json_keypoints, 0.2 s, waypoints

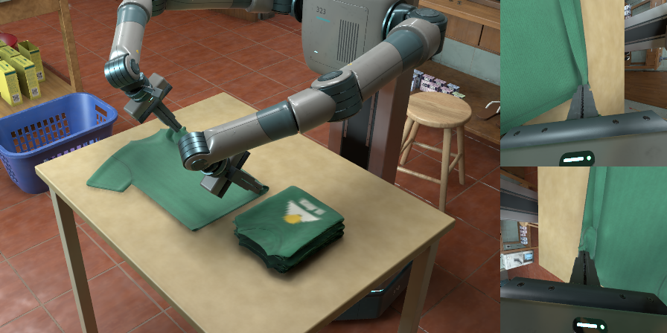R 575 -225 72, -55 7 -83, 82 -10 -56, 2. L 598 92 26, -69 9 -72, -71 9 69, 2. Base. Camera 1534 886 936, -62 -54 -57, -66 75 1
{"right": {"points": [641.7, -234.1, 171.6, 566.2, -224.1, 78.3, 584.2, -226.4, 66.0]}, "left": {"points": [680.2, 81.6, 112.5, 589.6, 93.2, 33.9, 605.5, 91.2, 18.5]}, "base": [0.0, 0.0, 0.000]}

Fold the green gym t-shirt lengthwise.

{"right": {"points": [676.2, -238.2, 144.4, 592.3, -227.5, 58.7, 607.5, -229.5, 45.9]}, "left": {"points": [680.1, 81.6, 112.5, 590.0, 93.1, 33.4, 604.4, 91.3, 19.3]}}
